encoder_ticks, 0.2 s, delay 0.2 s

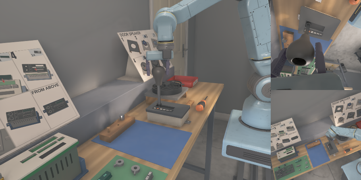R joints -17 11 18 106 -24 75 -105, 414 225 202, 0 1 -100, -87 -50 0, 66. Torso joints 502. Base. Camera 119 919 379, 52 -80 -31, -85 -52 -7
1853,2172,2248,3253,1771,2900,856,66,502,0,0,2048

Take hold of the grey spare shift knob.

1915,2189,2296,3235,1751,2909,422,66,502,0,0,2048
